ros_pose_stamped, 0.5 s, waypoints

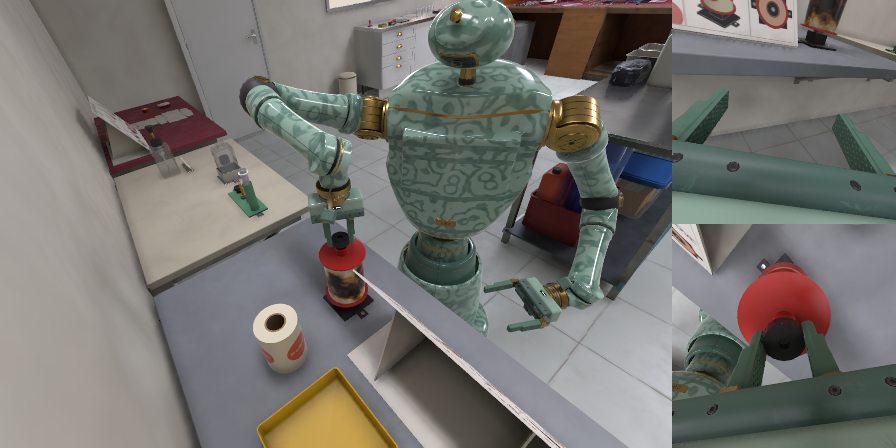R 450 -221 984, -1 0 -100, 44 -90 0, 38. L 355 162 742, 44 -90 -7, -90 -44 0, 110. Base. Camera 938 -3 1457, -71 -32 -63, -34 94 -10
right_pose: {position: {x: 0.4503, y: -0.2208, z: 0.9836}, orientation: {x: -0.974, y: -0.227, z: 0.003, w: 0.000}}
right_gripper: {position: 0.0379}
left_pose: {position: {x: 0.3552, y: 0.1622, z: 0.7417}, orientation: {x: 0.622, y: -0.387, z: 0.578, w: 0.361}}
left_gripper: {position: 0.1100}
base: {forward: 0.0000, left: 0.0000, turn_left: 0.000}

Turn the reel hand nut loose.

right_pose: {position: {x: 0.4499, y: -0.2210, z: 0.9853}, orientation: {x: -0.681, y: -0.732, z: 0.000, w: 0.003}}
right_gripper: {position: 0.0282}
left_pose: {position: {x: 0.3550, y: 0.1621, z: 0.7412}, orientation: {x: 0.621, y: -0.387, z: 0.578, w: 0.360}}
base: {forward: 0.0000, left: -0.0006, turn_left: 0.001}
